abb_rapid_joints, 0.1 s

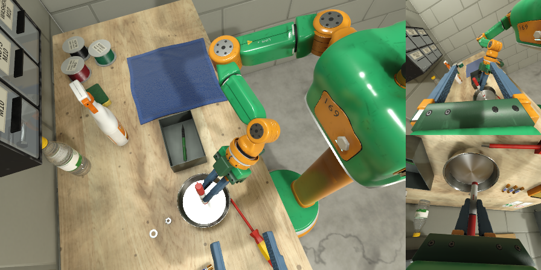R joints 79 21 -95 119 -147 82 -89, 425 12 117, 67 20 -72, -22 97 7, 16. L joints 72 55 -56 58 -22 97 -100, 391 153 318, -8 -99 -7, -93 10 -34, 80. Torso joints 880. Camera 422 153 734, -6 -43 -90, -95 29 -8
T_ROB_R: MoveAbsJ [79.0,20.7,-94.7,118.6,-147.3,82.3,-88.5], vmax, fine, tool0;
T_ROB_R: g_MoveTo 15.6;
T_ROB_L: MoveAbsJ [71.7,55.2,-55.6,58.5,-21.9,96.9,-100.2], vmax, fine, tool0;
T_ROB_L: g_MoveTo 80.0;
Set_torso [880.0];

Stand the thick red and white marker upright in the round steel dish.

T_ROB_R: MoveAbsJ [79.3,18.3,-95.8,117.0,-147.5,84.4,-89.0], vmax, fine, tool0;
T_ROB_R: g_MoveTo 0.0;
T_ROB_L: MoveAbsJ [71.7,55.2,-55.6,58.7,-21.9,96.8,-100.1], vmax, fine, tool0;
